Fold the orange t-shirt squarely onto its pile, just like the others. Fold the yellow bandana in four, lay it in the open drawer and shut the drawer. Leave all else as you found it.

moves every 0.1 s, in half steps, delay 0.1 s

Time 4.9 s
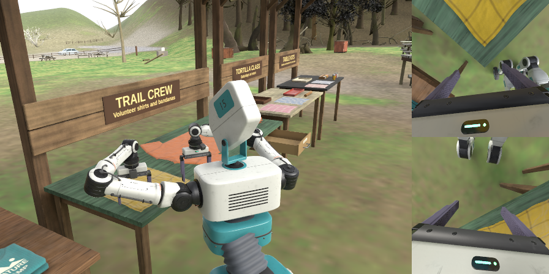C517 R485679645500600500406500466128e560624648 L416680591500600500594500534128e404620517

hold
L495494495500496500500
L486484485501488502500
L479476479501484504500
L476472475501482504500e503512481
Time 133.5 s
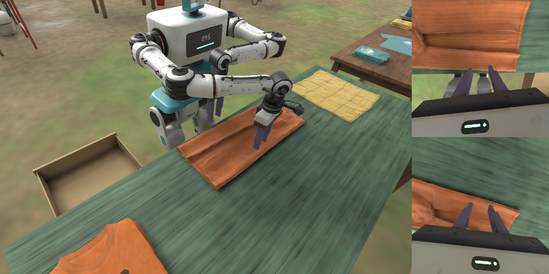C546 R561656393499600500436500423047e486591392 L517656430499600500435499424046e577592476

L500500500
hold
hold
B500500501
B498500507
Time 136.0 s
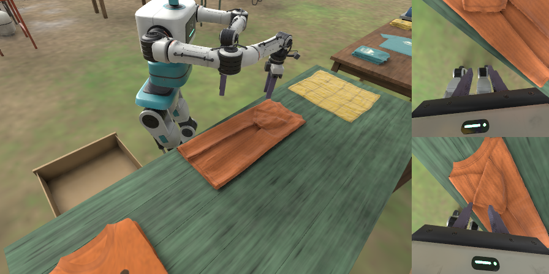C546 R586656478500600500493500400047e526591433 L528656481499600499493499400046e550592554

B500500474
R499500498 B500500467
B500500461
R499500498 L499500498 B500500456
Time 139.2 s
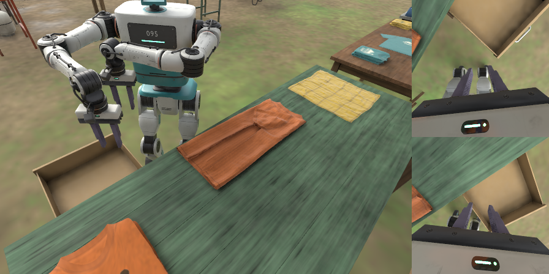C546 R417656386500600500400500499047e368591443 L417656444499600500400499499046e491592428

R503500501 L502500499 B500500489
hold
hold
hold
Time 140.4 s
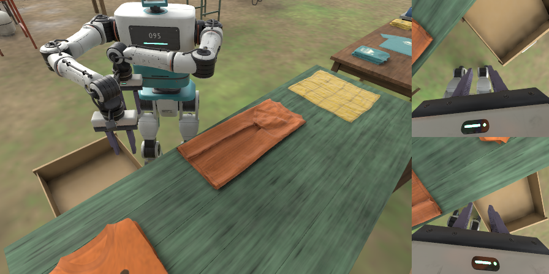C546 R442655375500600500402500482047e384591422 L431656432499600500402499482046e507592429

B519501572
R502500499 B519501575
B519501576
B519501575
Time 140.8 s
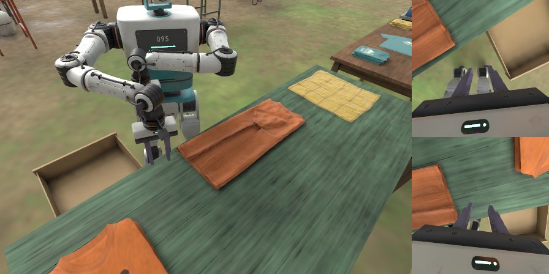C546 R476656368499600500408500460047e408591400 L452656421499600500408499460046e527592435

B519502572
B518502567
B516501561
R498500501 B513500554
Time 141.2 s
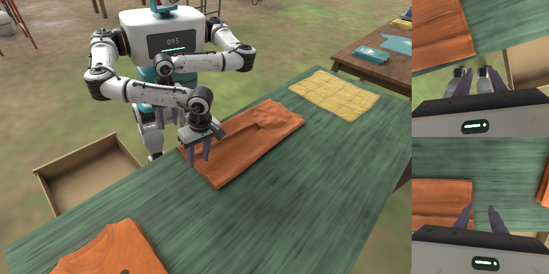C546 R508656369499600500419499442047e435591386 L474656415499600500419499442046e544592445

B511500545
B509500534
R499500498 B506500523
B503500511
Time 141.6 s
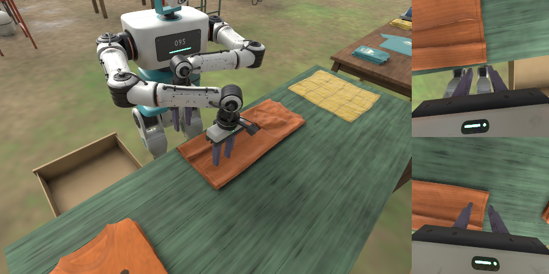C546 R524656372499600500426499433047e450591381 L485656414499600500426499433046e551592452

R497498499 L497500499
hold
hold
R500500500
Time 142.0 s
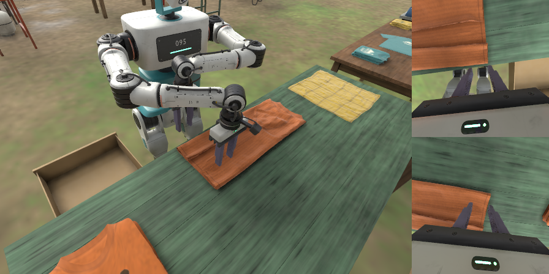C546 R524656372500600500426500433047e450591380 L485656414499600500426499433046e551592452

hold
hold
R499512498 L500512500
R497526499500500500497 L501526497
R496538498 L501536494
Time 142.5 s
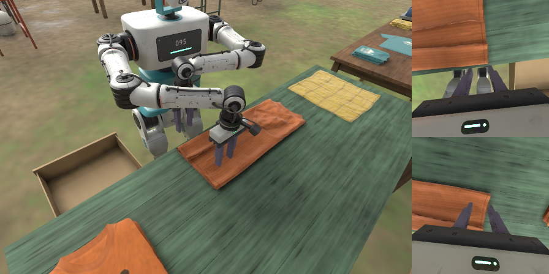C546 R524658371500600500426500433047e449592380 L485659414499600500426499433046e551594452

R494542499 L501542494
R494546499500502500500 L501546497500502500500
R496550498 L501548497
R496550498 L502548496
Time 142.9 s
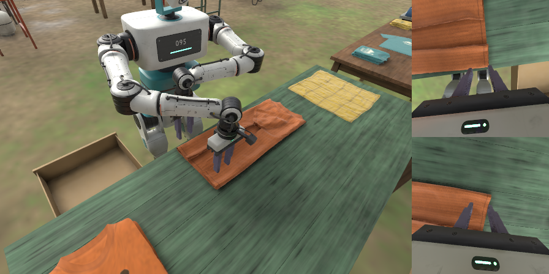C546 R523669371499600500425500433044e449598380 L485669413499600500426499433046e551599452

R493550497 L501548494499502498497
R493548497 L500546496
R494544499 L500542496
R496536498499502498500e497512499 L502536496500500500500
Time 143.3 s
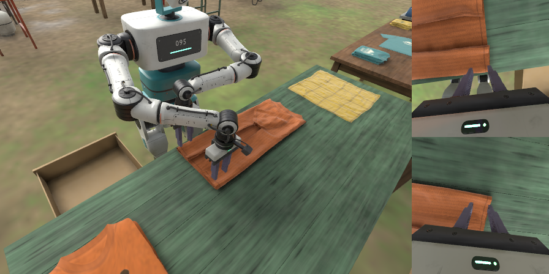C546 R522679371499600500426500433044e448603380 L486679412500600500425500434043e549605452

R497530499e497508499 L501530497
R499522498 L499522498
R500516500 L502516499
R501514502 L502516499
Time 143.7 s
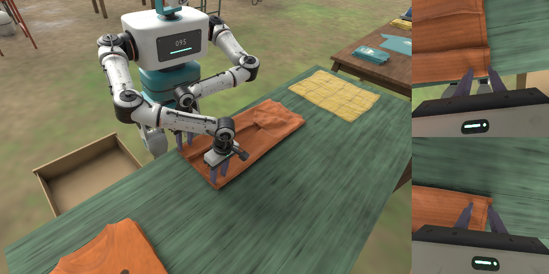C546 R521684370500600500425500434044e448605380 L486684411500600500425500434043e549607452

R500516500 L500516500e496498498
R500516500 L498514501e496498498
R500514500 L500512500e497504499
Le501506502
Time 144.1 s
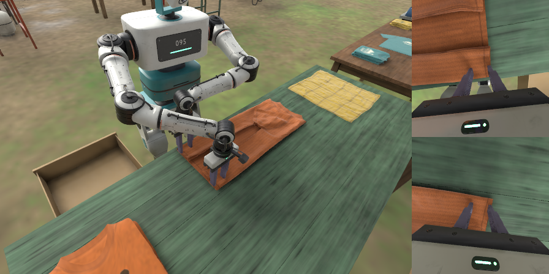C546 R521687370500600500425500434044e448606381 L486687411500600500425500434043e548608452

hold
hold
hold
R500506500503500501492 L501506502500500500493
R501508502 L502506503
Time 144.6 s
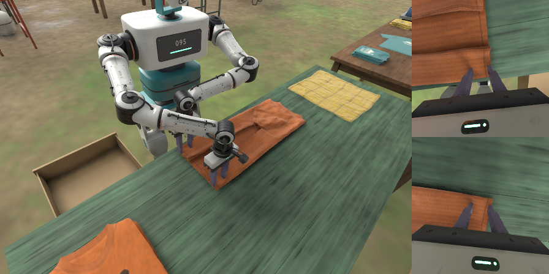C546 R521687370500600500425500434044e448607381 L486687411500600500425500434043e548608452

R502508503500500500490 L505504504502500499490
R503508505500500500495 L505506504
R503508505500500500490 L505506504500500500490
R503508505 L506506506
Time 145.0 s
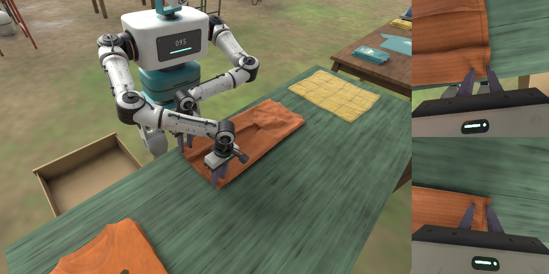C546 R522687371500600500425500434026e449607381 L486688412500600499425500434028e549608452

R504508507502500499496 L508506505502500499492
R506508506 L508506505
R503508505501500502493 L505506504502500499495
R504508507 L506506506
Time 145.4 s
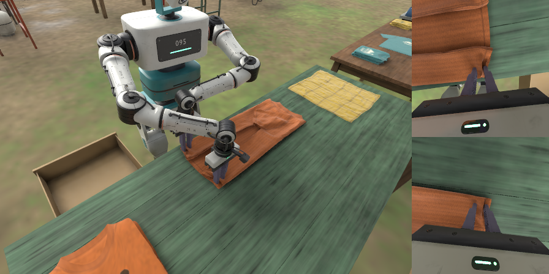C546 R523687371500600500425500434016e450607382 L487688413500600499425500434016e550608453

R504508507500500500495 L508506505500500500494
R503506505 L508506505
R503508505502500499496 L508506505502500499496
R504508507 L508506505
